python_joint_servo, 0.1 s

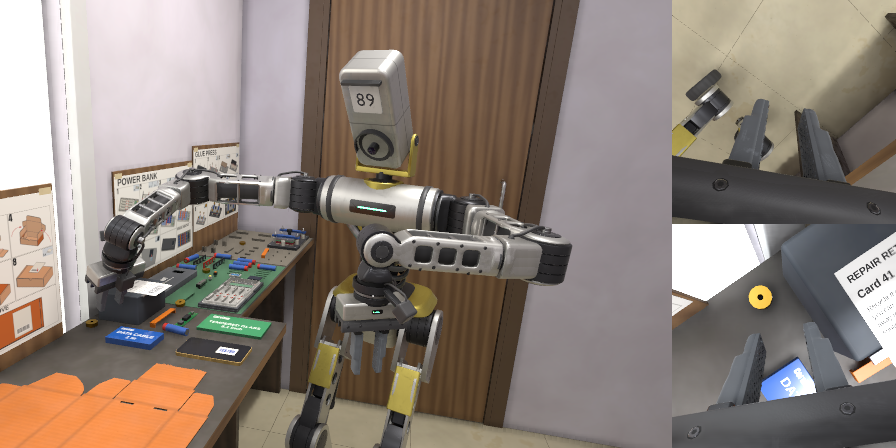R joints 94 63 -106 81 -108 93 -64, 450 -501 73, -14 -43 -89, -99 13 9, 34. L joints 90 35 -87 94 -90 93 -81, 469 140 122, 0 0 -100, 65 -76 0, 27. Torso joints 365. Base. Camera 1106 345 515, -89 -39 -23, -42 91 7
right.servo_j([1.632, 1.094, -1.851, 1.411, -1.884, 1.631, -1.123])
right.gripper.move(0.034)
left.servo_j([1.566, 0.611, -1.518, 1.646, -1.571, 1.621, -1.406])
left.gripper.move(0.027)
torso.move(0.365)
base.move(0.000, 0.000, 0.000)

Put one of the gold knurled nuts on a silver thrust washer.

right.servo_j([1.608, 1.082, -1.835, 1.291, -1.864, 1.607, -1.065])
